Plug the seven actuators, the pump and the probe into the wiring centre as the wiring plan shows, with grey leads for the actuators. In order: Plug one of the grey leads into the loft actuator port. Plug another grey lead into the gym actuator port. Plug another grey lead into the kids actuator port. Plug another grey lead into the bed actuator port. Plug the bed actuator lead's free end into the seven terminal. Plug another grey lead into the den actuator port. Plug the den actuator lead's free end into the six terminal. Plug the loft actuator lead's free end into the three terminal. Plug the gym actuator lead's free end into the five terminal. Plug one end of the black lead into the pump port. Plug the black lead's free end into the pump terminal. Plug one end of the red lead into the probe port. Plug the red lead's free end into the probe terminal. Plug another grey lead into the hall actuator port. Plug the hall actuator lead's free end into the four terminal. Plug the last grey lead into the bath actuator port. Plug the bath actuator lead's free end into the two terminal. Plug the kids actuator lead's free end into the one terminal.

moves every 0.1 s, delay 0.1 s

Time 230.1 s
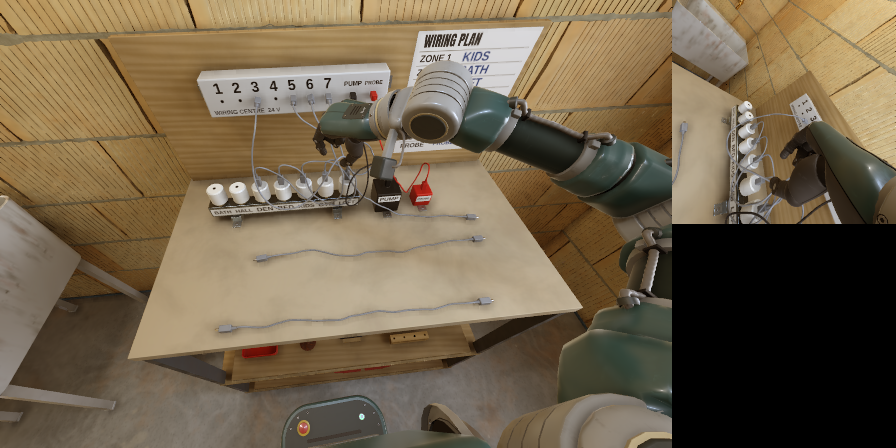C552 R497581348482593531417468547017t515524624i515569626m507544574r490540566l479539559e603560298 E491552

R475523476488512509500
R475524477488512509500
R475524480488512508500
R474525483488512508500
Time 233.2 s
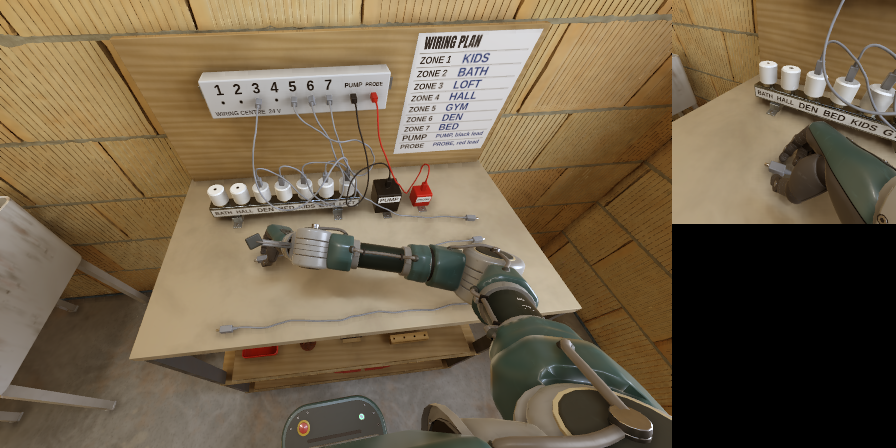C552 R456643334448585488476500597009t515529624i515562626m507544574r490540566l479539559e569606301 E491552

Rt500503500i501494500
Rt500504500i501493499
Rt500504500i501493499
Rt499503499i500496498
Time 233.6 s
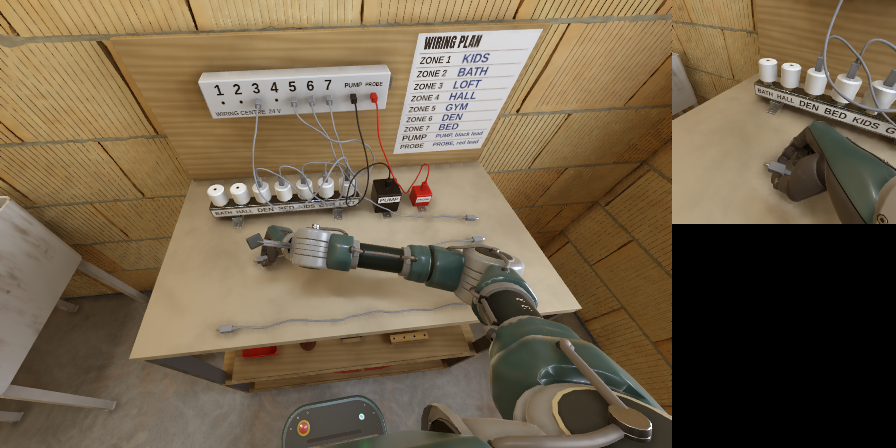C552 R456643334448585487476500597004t516531625i516557626m506544574r490540566l479539559e569606301 E491552

Rt500509497i502490496m500500498r500500498l500501499
R499500499t501515495i503484494m500500497r500500497l501500497
R499488499t501517494m500500497
R499472499500499499500t500513496i501488496m500500497r500500497l501501497e500486510
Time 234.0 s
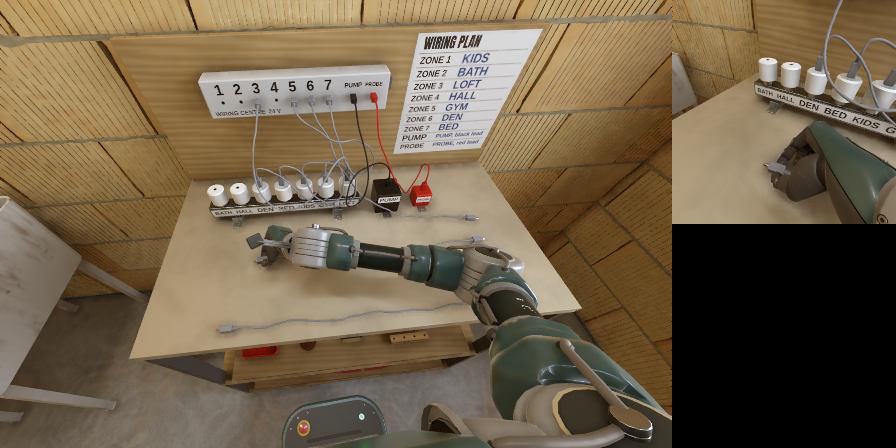C552 R456641334448585487476500597003t516532624i517556626m506544572r490540563l479539557e569606302 E491552

R496458496502498497500t500508498i500493497m500500497r500500497l501501497e496479517
R491453494506496495500t501506498m500500497e489477521
R484463490509493492500t501508498i501491497m500500497r500500497l500500498
R480476488511491490500t502509498i502490497m500500497l500500498
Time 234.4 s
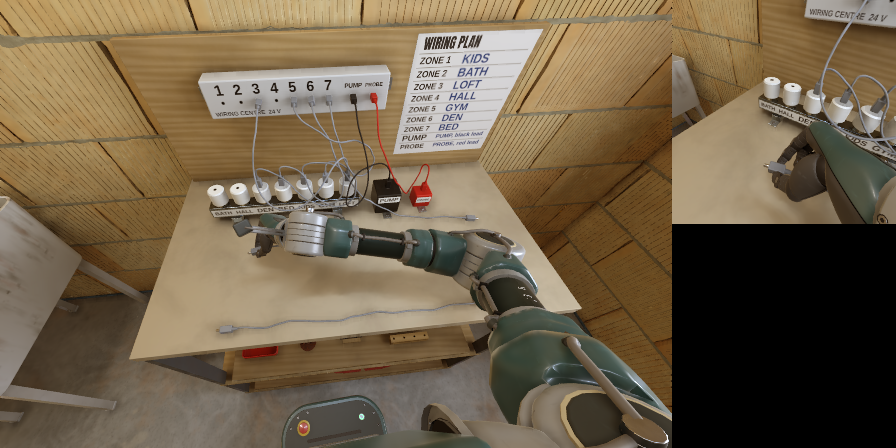C552 R454626333453588490472496596003t515532624i516556625m507544569r490540561l479540554e564597309 E491552

R479484487513490489500t501508498i501492497m500500497r500501497
R480486488513490488500t501506499i501494498m500500497l500501499
R482486492513490488500m500501498
R484486496513490488500r500502499l500501500
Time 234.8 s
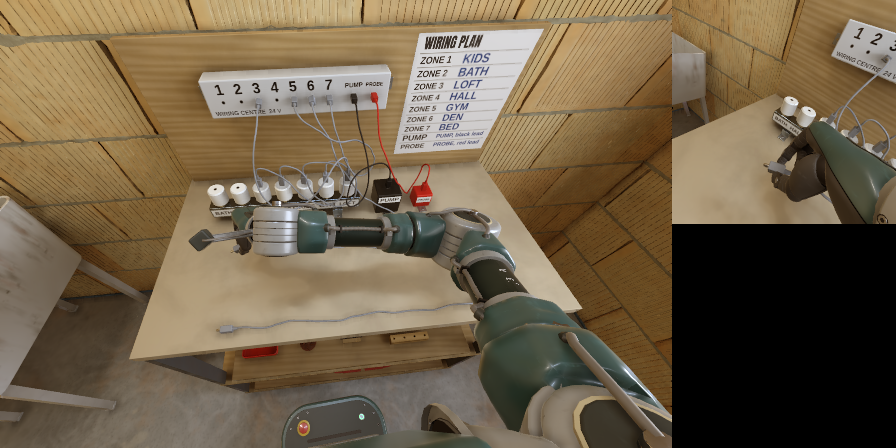C552 R446619329469595501457485589004t515531624i516556625m507544565r490541558l479540552e552591315 E491552

R486486500513491488500r500501500
R487485503513491488500
R489484505513490488500e482472511
R490483507513490489500
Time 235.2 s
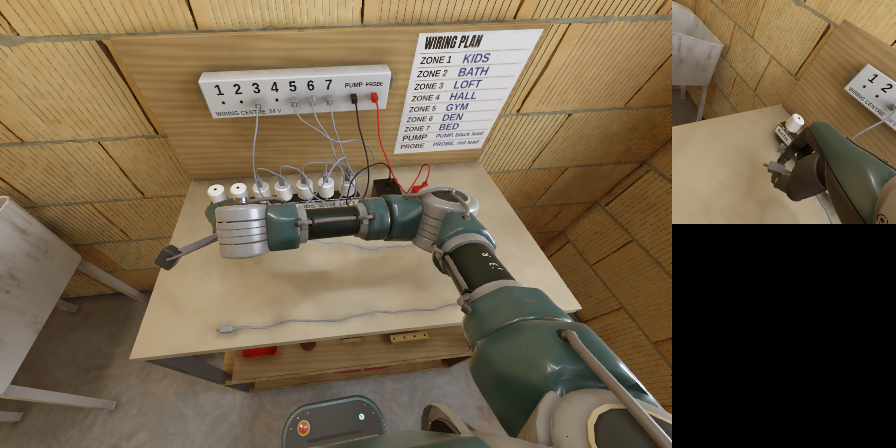C552 R442613330485598516442478579004t515531624i516556626m507545564r490542558l478541552e544581320 E491552

R492483510513490489500
R492484511513490488500
R493484513513491488500
R494484514513491488500
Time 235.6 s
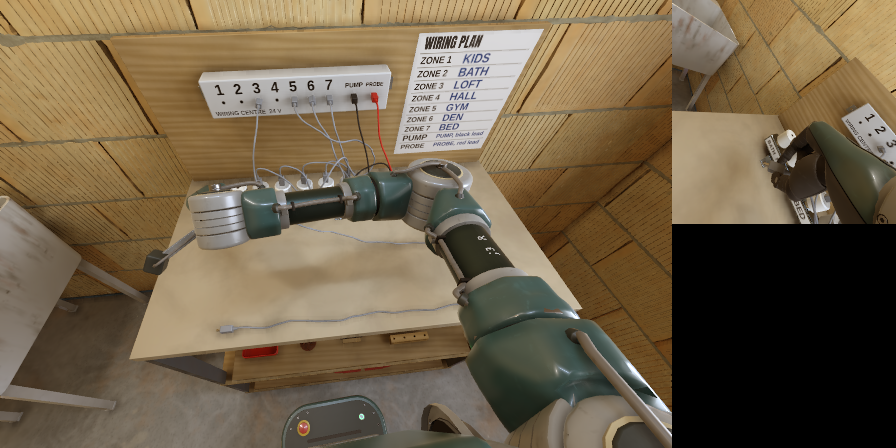C552 R439607335498594533428476565004t516531624i516556626m507545564r490542558l478541552e538571323 E491552

R495485515513490488500
R495486515513490489500
R496488515513490489500
R496489516513490489500
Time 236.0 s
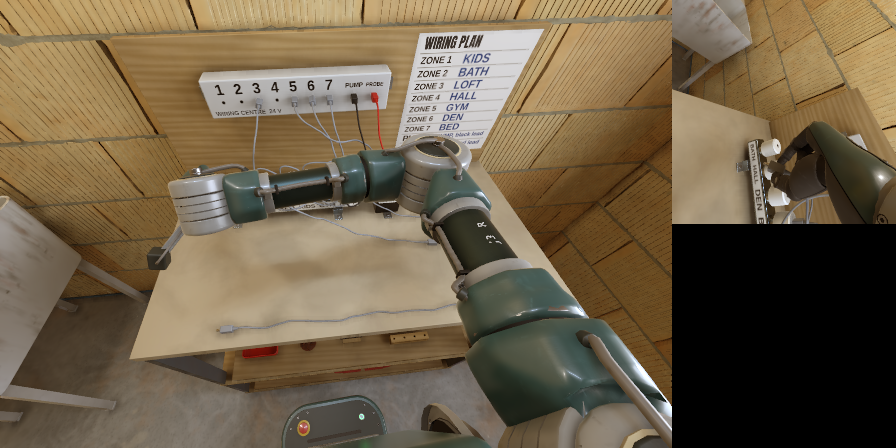C552 R438600343507586550416478550004t516531624i516556626m507545564r490542558l478541552e536562324 E491552

R497491518513491488500
R497493519513491488500e498481501
R498496519512490489500
R499498520512490489500
